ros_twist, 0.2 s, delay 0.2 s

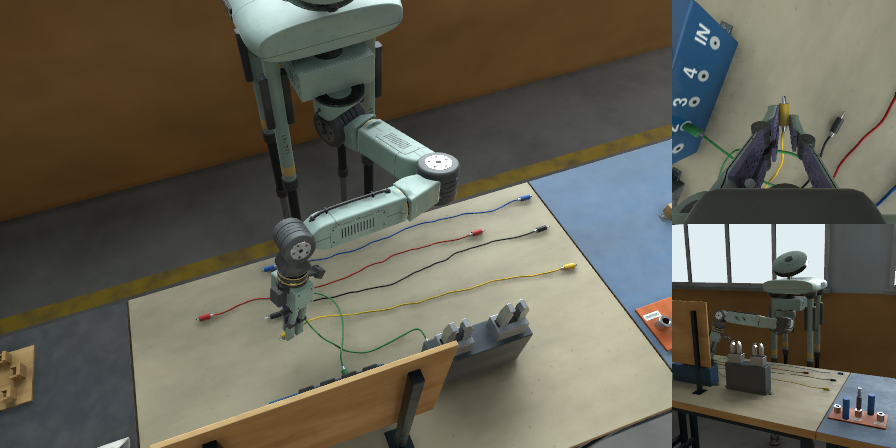R 686 -313 83, 24 -23 -94, -92 -37 -14, 13. Base. Camera 1176 -351 1099, -57 19 -80, 37 93 -4

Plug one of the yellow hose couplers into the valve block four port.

twist: {linear: {x: 0.036, y: -0.008, z: 0.024}, angular: {x: -0.17, y: -0.04, z: 0.67}}
gripper: {position: 0.000}
cmd_vel: {linear: {x: 0.000, y: 0.000}, angular: {z: 0.00}}
